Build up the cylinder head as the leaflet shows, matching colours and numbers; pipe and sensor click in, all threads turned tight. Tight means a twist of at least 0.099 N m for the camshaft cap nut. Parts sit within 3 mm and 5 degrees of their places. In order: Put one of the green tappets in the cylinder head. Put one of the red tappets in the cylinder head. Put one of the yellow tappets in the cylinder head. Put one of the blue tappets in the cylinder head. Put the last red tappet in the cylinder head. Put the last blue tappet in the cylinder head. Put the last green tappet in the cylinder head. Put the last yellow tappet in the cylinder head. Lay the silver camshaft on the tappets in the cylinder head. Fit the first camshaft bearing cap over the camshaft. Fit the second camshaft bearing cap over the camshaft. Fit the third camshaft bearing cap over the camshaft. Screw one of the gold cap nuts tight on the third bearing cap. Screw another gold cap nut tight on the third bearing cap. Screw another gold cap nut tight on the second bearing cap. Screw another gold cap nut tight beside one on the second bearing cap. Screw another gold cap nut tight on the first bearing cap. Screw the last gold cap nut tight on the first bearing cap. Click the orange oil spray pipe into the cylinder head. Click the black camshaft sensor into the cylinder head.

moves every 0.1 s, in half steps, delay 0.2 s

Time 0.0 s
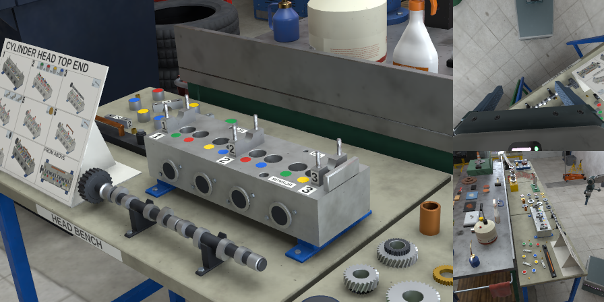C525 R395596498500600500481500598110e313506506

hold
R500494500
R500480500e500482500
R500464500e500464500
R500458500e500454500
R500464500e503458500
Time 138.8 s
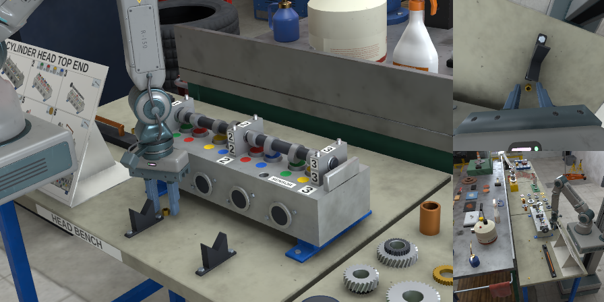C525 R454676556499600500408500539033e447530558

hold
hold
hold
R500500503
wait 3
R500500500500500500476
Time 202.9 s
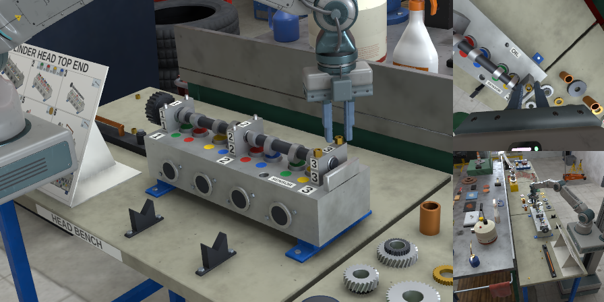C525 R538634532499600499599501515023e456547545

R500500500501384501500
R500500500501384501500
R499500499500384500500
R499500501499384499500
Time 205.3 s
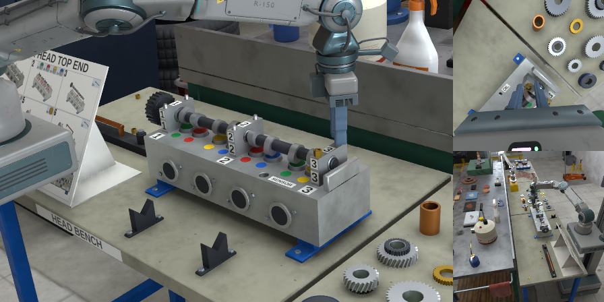C525 R538634532499600500505500400023e452560522

hold
hold
R500500500500500500495
hold
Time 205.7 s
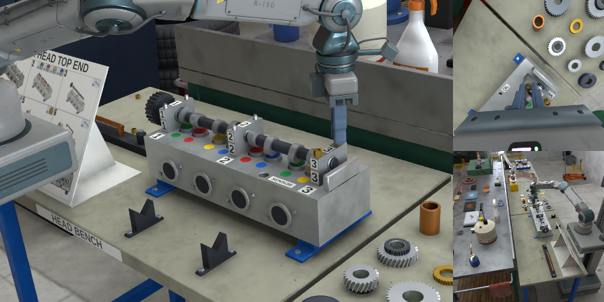C525 R538634532499600500505500400012e452560522

hold
R500500500500508500504
R500500500500546500500
R500500500500588500500
R500500500500612500500
R500500500500616500500
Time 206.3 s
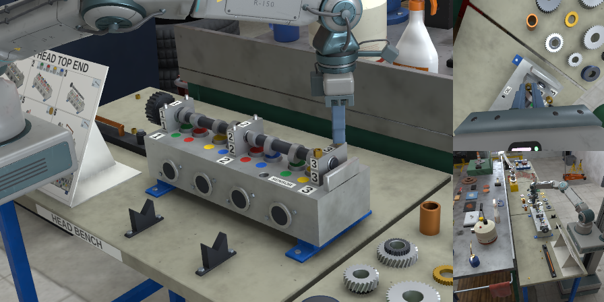C525 R538634532499600500483500401012e452559522

R500500500500616500500
R500500500499616499500e500486511
R500500500499616499500
R500500500500616500500
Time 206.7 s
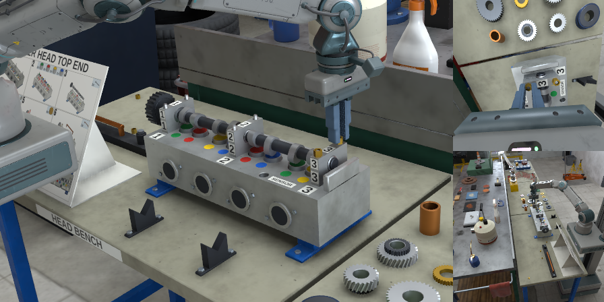C525 R538634532499600500416500446012e453556526

R500500500500616500500
R500500500500616500500
R500500500500616500500
R499500501500616500500e504492516
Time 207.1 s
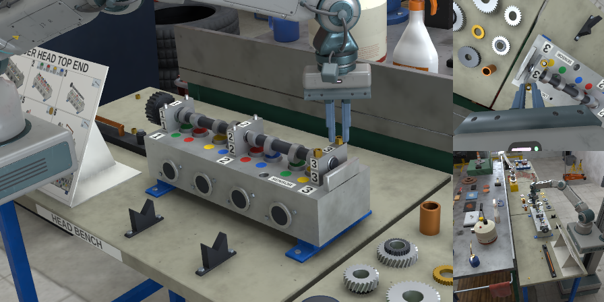C525 R538634532500600500401500517012e453553529

R499500501499616501500
R499500501500614500500
R499500501500614500500
R499500501500616500500
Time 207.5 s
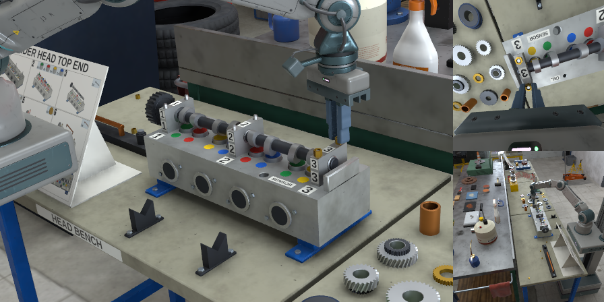C525 R538634532500600499456500590012e454551533

R499500501500616500500
R499500501501616501500e504496516
R499500501501616501500
R499500501500616500500
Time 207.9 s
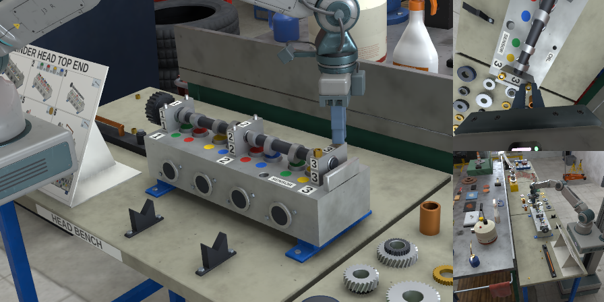C525 R538634532500600499527501596012e454549538

R499500501500616500500
R499500501500616500500
R499500501500616500500
R499500501500616500500e504498518
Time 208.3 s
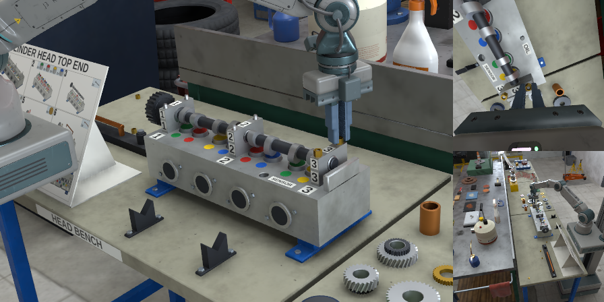C525 R538634532499600500594501535012e455548542

R499500501500616500500
R499500501500614500500
R500500503500614500500
R500500503500616500500
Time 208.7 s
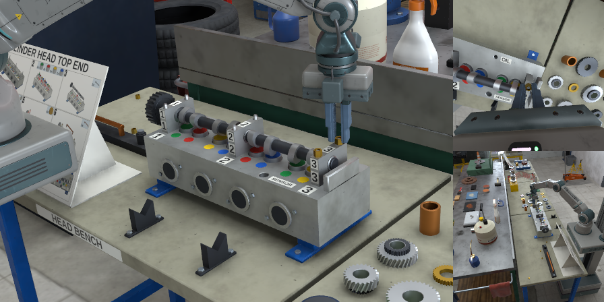C525 R538634532500600500589500454012e456547546

R500500503500616500500
R500500503500612500500e504502518
R500500503500586500500
R501500501500558500500
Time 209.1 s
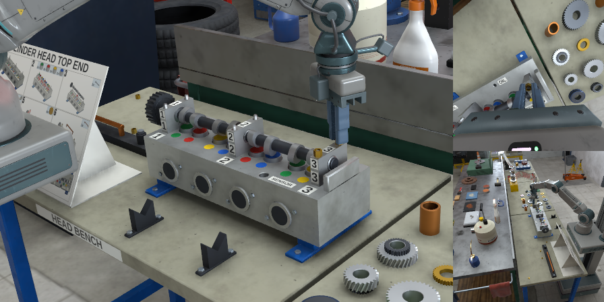C525 R538634532500600500525500403012e457547552

R500500500500530500500
hold
hold
R499500501500500500514
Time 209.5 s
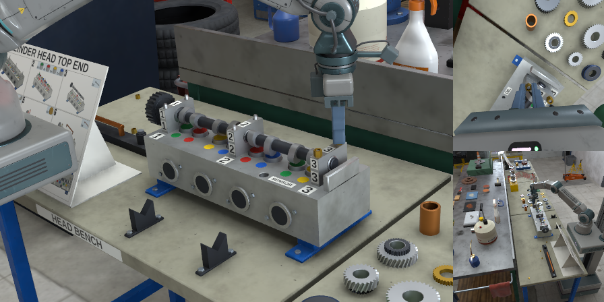C525 R538634532500600500490500401012e458547554

hold
hold
hold
R501500499
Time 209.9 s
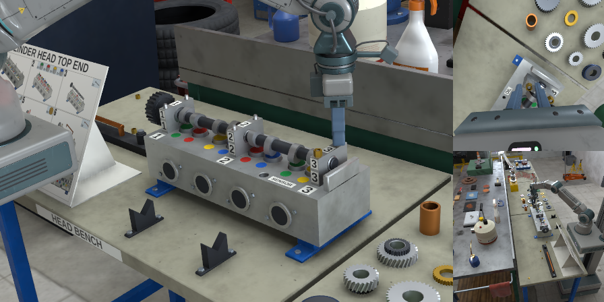C525 R538634532500600500489500401026e458547554

hold
R500500500
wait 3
R487474512499494499506
R471450528497484500500
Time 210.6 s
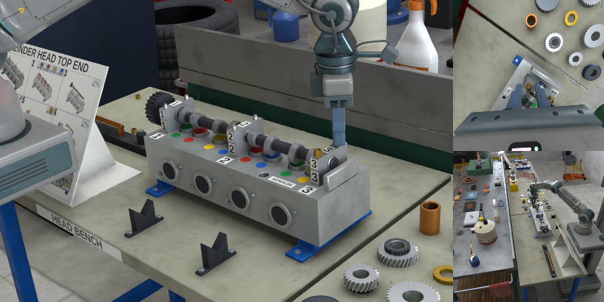C525 R538634532500600500489500401026e458547554

R451440550494474497500
R435450565493466498500
R426460573490460498500
R423468573490458498500e431420538
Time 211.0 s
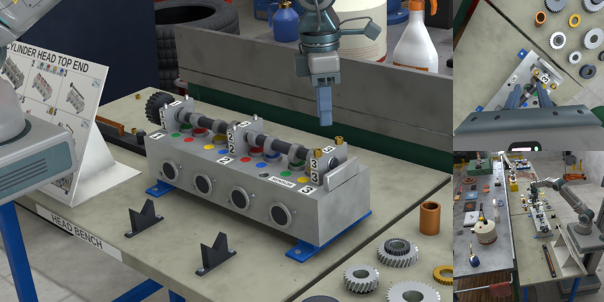C525 R531625539502600497503497400032e452537559

R422474574490458498500e431430532
R422478574490458501500
R422482577489458503500
R422486577489458503500
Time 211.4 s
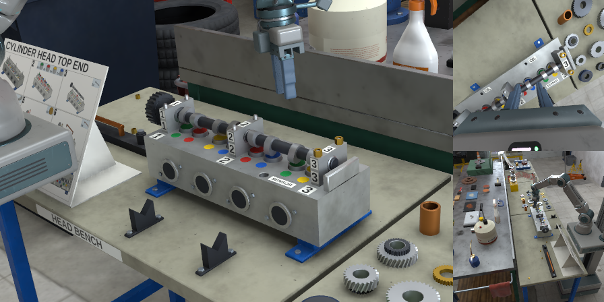C525 R515619555505599491532490406032e437519567

R420490576489456503500
R420492573489456503500
R419496574487456504500
R419500574487456504500e446474518
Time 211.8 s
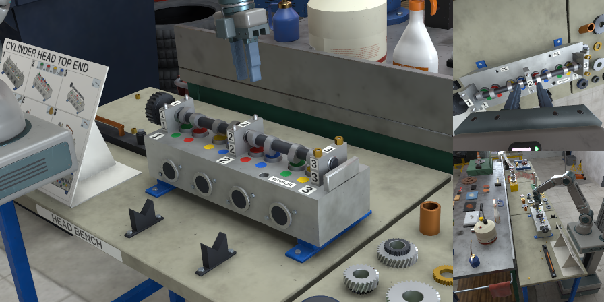C525 R499616571507599484560483422032e424510575

R419504574486456505500e453480517
R420506573486456505500e457484519
R419510574484456507500e463488522
R420512573484456507500
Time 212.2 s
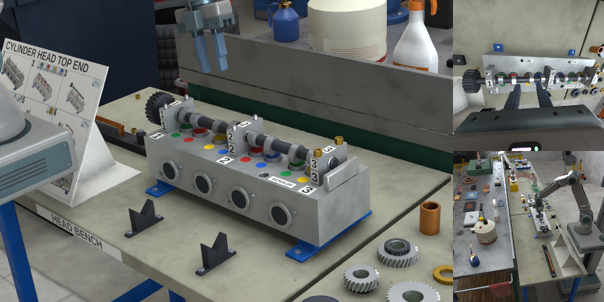C525 R483616587510597477582479447032e412504580

R419518571484456509500
R420524570484456509500
R420532567483454511500
R421540564483454511500
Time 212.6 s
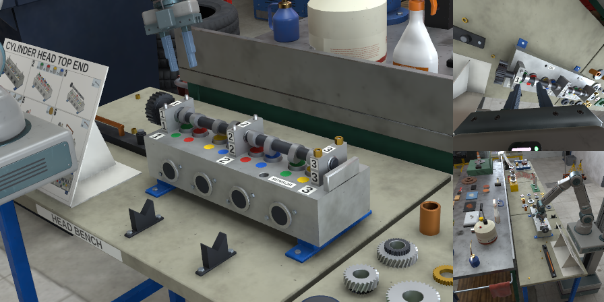C525 R466619603514595470596480479032e405502585

R423550559481456512500
R426562553481458512500
R437576544483460514500
R448590530484464512500e531548573
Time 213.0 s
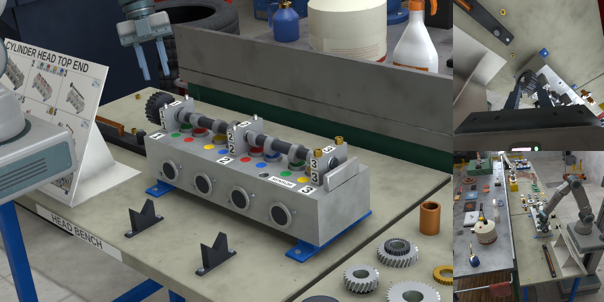C525 R450628616517591463598487513032e404505595

R464600509487470510500e536556573
R480606494491478508500e535562574
R495606477494486506500e519566581
R508604468497492503500e499570586
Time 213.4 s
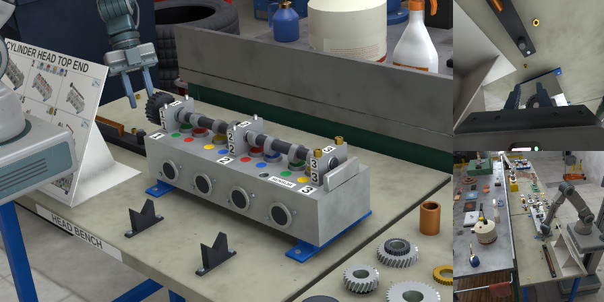C525 R441647621519589458593498538032e410514610

R514586465e488564577
R513564471e486554560
R509534483e489530535
R503512494
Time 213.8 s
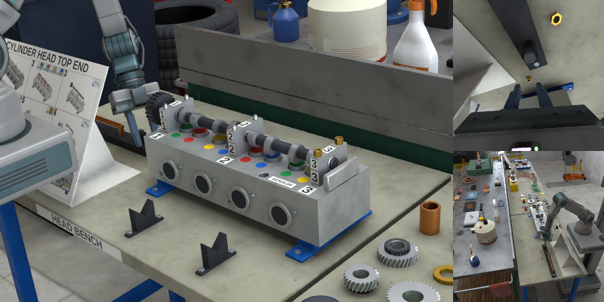C525 R442667615520588457591501542032e412529627

hold
hold
hold
R504514493500492500500e488514517
R506526486500486500500e478528535
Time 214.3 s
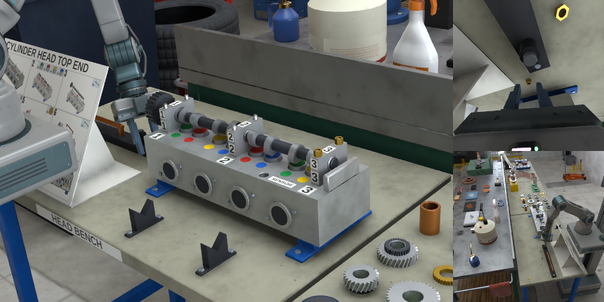C525 R443670613520588457591500542032e411533632

R507530485e479534536
R507524487500496500500e489528527
R506516492e497518514
hold
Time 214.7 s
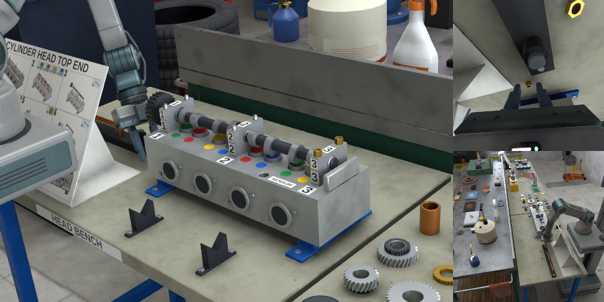C525 R444674611523588458588500548032e408537637

hold
hold
hold
R500500500500500500477
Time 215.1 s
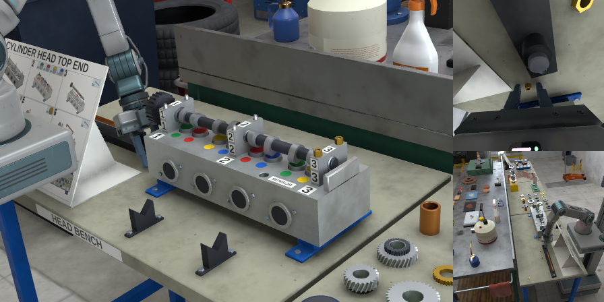C525 R445676610523588458588500548032e408540639

hold
hold
R500500500500500500496
hold
R500500500500500500496
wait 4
R493472513e485472487
R485440525501498501500e475444468
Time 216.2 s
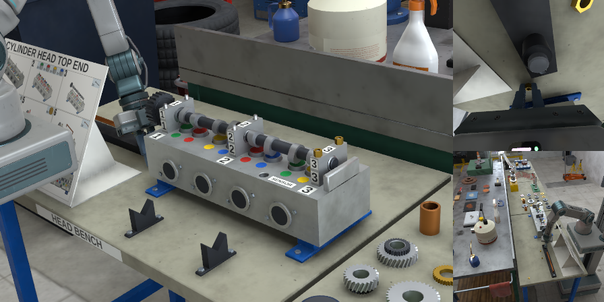C525 R445676610523588458588500548012e408540639

R481414532501494504500
R484402532500488508500
R492392527500478514500
R500390514499466520500
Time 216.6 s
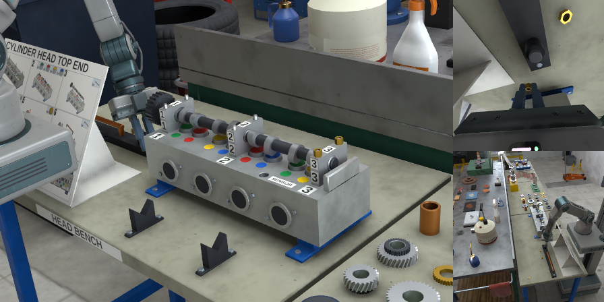C525 R442666615523589460587501550012e404529633

R511392497501452527500
R523398486503440533500
R533412474505432534500
R536428466508428534500
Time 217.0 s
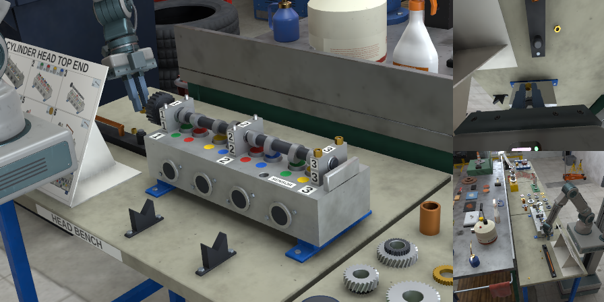C525 R442643618519592465571511569012e402511610

R539440460508424531500
R541450456511422529500
R544456453512422527500
R545464449514422523500
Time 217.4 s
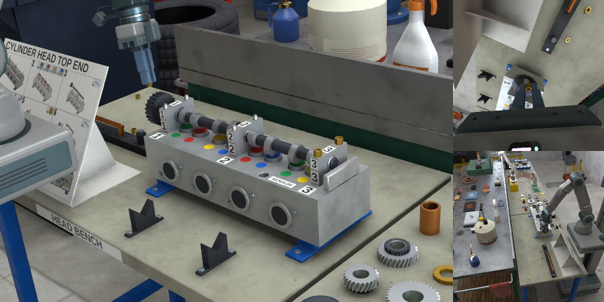C525 R448629613511597477532518593012e401501587

R548470446514422520500
R550474445517422517500
R550478442521420516500
R551482440524418513500
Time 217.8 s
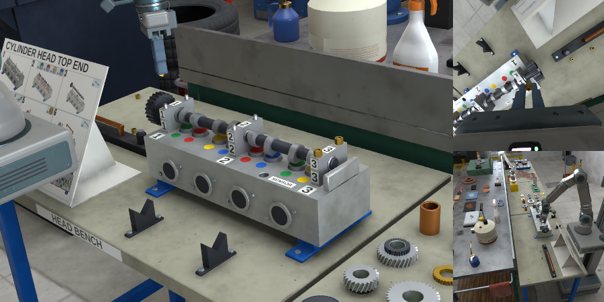C525 R456620602503600491475509596012e401499575

R555486436525414509500e541514447
R558490431528410506500
R561496425532408502500
R564500422538406500500
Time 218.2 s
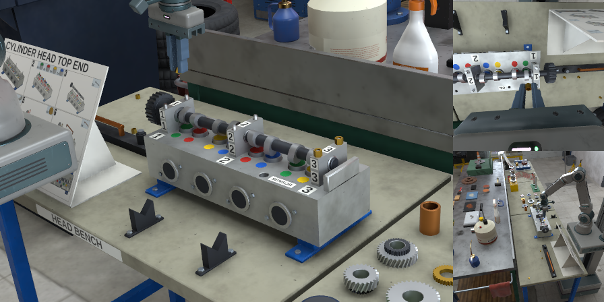C525 R468615588492599508421489561012e407501566

R566510421540406495500
R567518420541408491500
R561534425541418488500
R554550432540428487500
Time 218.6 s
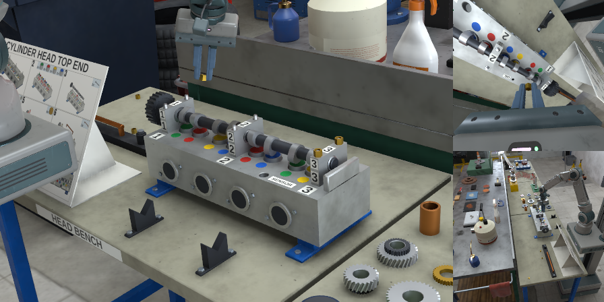C525 R481615572481595525402482495012e420508550

R538562453529450489500
R519564476513476493500
R504546496503492497500
R499520501
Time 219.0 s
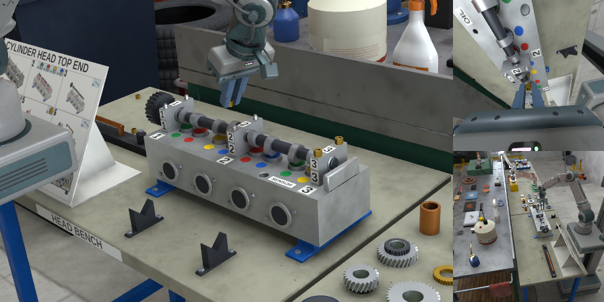C525 R492625558473588538417498445012e434524532

R500504500
hold
hold
hold
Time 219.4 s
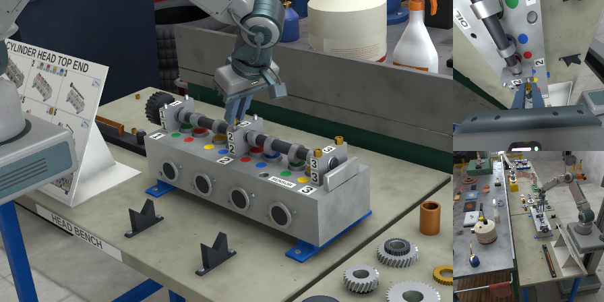C525 R492631557472588538419500442012e437528531

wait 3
R499502499
R499506499500502500500
R499510499
R500510500
R501510499
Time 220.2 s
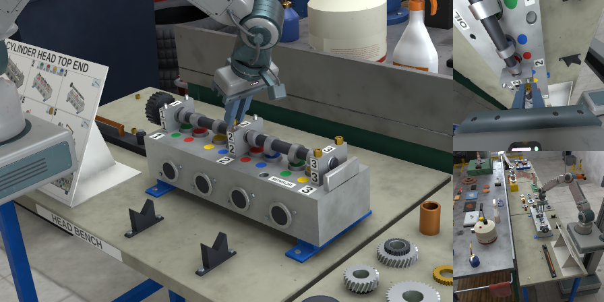C525 R492631557473588539418500443012e437528530

R500508500
R500504500
hold
hold
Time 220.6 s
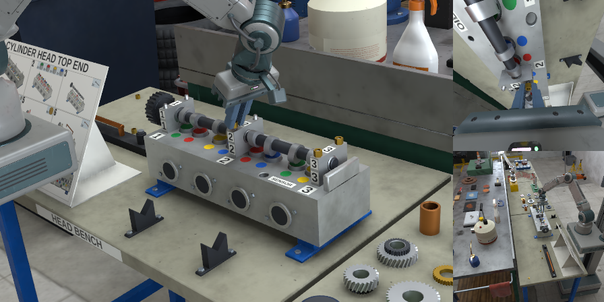C525 R492633557472588539418500443012e437529530

R500504500499500499512
hold
R500502500500500500500
hold
R500498500496488496500
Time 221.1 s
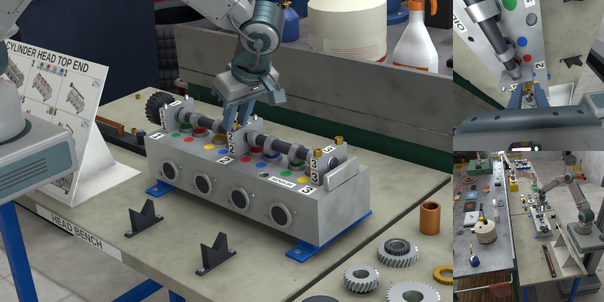C525 R492634557473588538418500443024e437529530

R500496500489466488500
R500496500483448483500
R500498500481442480500
R500498500484442477500
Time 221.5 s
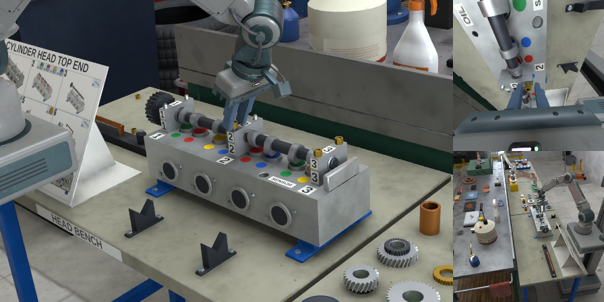C525 R492633557472591530428500431024e437528532

R500498500488444476500
R500500500491444476500
R500500500492442474500
R500500500494442473500
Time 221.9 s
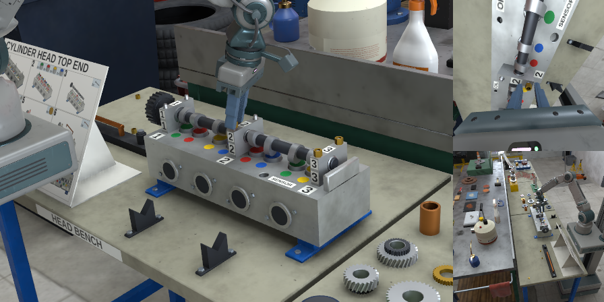C525 R492633557480598509463501407024e435523538

R500502500496444473500e469478491
R500502500499456479500
R500502500502478490500
hold
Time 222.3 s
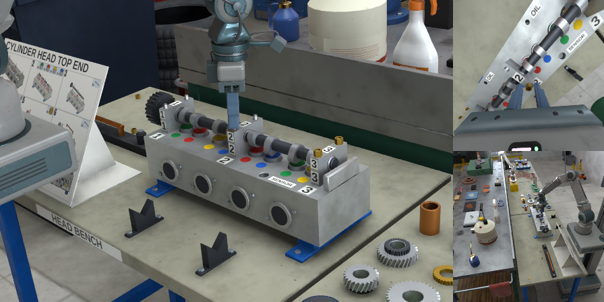C525 R492633557495600500499500400024e430518539

R500500500
hold
hold
R500500500500500500485
hold
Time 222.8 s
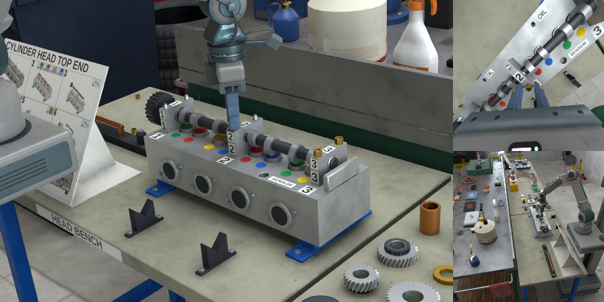C525 R492633557499600500509500400024e428517538

hold
R500500500500500500495
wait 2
R500500500500508500504
R500500500500546500500
